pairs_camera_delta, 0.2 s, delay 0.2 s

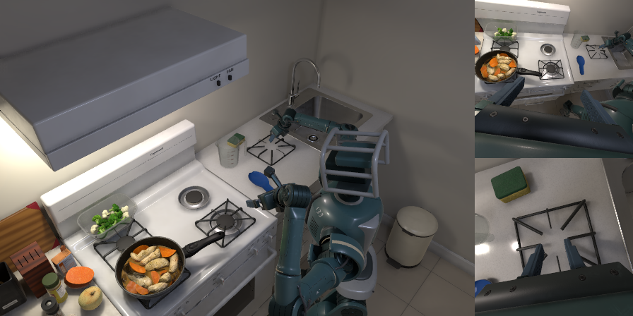R 202 -111 2095, -30 49 82, 71 -46 54, 40. L 91 124 1212, -33 11 94, 89 -31 35, 110. Base. Camera 2270, -1 -76 -65

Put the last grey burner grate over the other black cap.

R: position x=-7 y=+27 z=+28 rotation rx=+0.0 ry=-0.4 rz=-0.3 | L: position x=+0 y=+0 z=+0 | base forward=+0 left=+0 turn_left=+0.0
